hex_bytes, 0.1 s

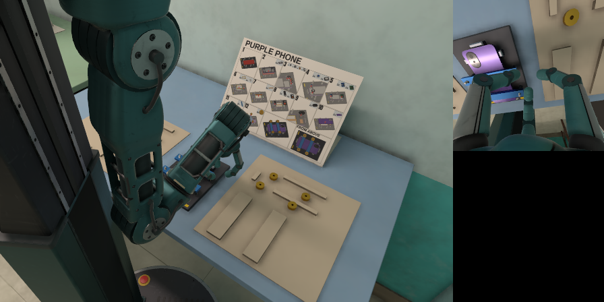R 17 641 606, 0 100 1, 23 1 -97, 33, tips 0 -25 152, 22 13 152, -21 12 152. Base. Camera 719, 4 68 73, 100 -6 0

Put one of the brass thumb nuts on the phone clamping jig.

93E7FC7FF8047FA963D948008387E27C47E17E38327E07E3800800800
